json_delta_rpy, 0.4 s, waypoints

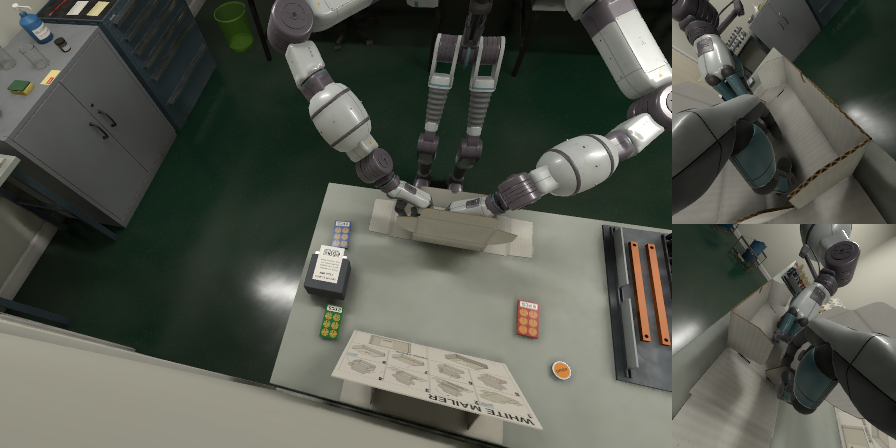R 726 -98 42, 38 13 -92, 1 99 14, 0, tips 23 47 132, 31 66 135, 9 56 79. L 705 40 1, 24 -1 -97, 2 100 -1, 22, tips 23 -28 132, 26 -87 132, 8 -54 91. Base. Camera 1284 -102 1094, -43 -21 -88, -24 96 -12

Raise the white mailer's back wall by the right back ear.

{"right": {"position": {"x": -1.7, "y": 2.8, "z": -9.1}, "rotation": {"roll": 0.1, "pitch": 0.5, "yaw": 0.6}, "thumb": {"thumb_x": 5.6, "thumb_y": 12.9, "thumb_z": -5.9}, "index": {"index_x": -1.2, "index_y": -12.9, "index_z": -8.9}, "middle": {"middle_x": 0.0, "middle_y": 0.1, "middle_z": 0.0}}, "left": {"position": {"x": 0.3, "y": 2.1, "z": -16.3}, "rotation": {"roll": 0.3, "pitch": 0.0, "yaw": -0.1}, "grip": 0.20, "thumb": {"thumb_x": 0.9, "thumb_y": 1.0, "thumb_z": 2.0}, "index": {"index_x": -0.3, "index_y": -2.4, "index_z": 3.3}, "middle": {"middle_x": 0.0, "middle_y": -0.1, "middle_z": -0.8}}, "base": {"forward": -0.1, "left": 0.1, "turn_left": 0.0}}
